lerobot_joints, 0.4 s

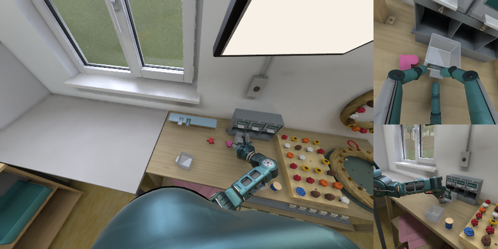R joints 78 22 78 61 -92 48, 349 -464 34, 56 -43 -70, -68 -73 -10, 34, tips 0 -29 153, 17 10 149, -24 14 152. Torso joints 644. Base. Camera 100 -25 732, 59 -21 -78, -33 -94 0
{"j1.pos": 77.5, "j2.pos": 22.4, "j3.pos": 78.2, "j4.pos": 61.3, "j5.pos": -92.2, "j6.pos": 47.8, "grip.pos": 23, "thumb_x.pos": 0.0, "thumb_y.pos": -29.1, "thumb_z.pos": 152.7, "index_x.pos": 16.8, "index_y.pos": 9.7, "index_z.pos": 149.1, "middle_x.pos": -24.3, "middle_y.pos": 14.0, "middle_z.pos": 152.4, "t1.pos": 643.6, "forward.pos": 0.0, "left.pos": 0.0, "turn_left.pos": 0.0}

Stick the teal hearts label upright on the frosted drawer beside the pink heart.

{"j1.pos": 77.2, "j2.pos": 22.5, "j3.pos": 78.2, "j4.pos": 61.2, "j5.pos": -92.1, "j6.pos": 47.9, "grip.pos": 33, "thumb_x.pos": 0.0, "thumb_y.pos": -29.2, "thumb_z.pos": 152.9, "index_x.pos": 35.6, "index_y.pos": 20.5, "index_z.pos": 155.1, "middle_x.pos": -25.4, "middle_y.pos": 14.4, "middle_z.pos": 152.6, "t1.pos": 643.6, "forward.pos": -0.2, "left.pos": 0.0, "turn_left.pos": 0.0}
